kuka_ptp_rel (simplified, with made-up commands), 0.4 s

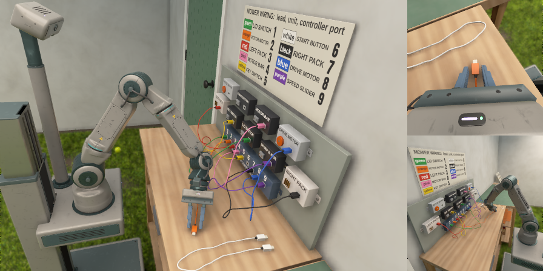R joints -1 25 -25 119 -45 47 123, 411 -284 840, -23 -62 -75, -94 34 1, 30. Torso joints 375. Base. Camera 196 -908 1562, 29 83 -48, 95 -29 7

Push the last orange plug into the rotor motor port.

PTP_REL {A1 0.00, A2 0.05, A3 0.00, A4 -0.03, A5 0.01, A6 0.00, A7 0.01}
GRIP(0.0)
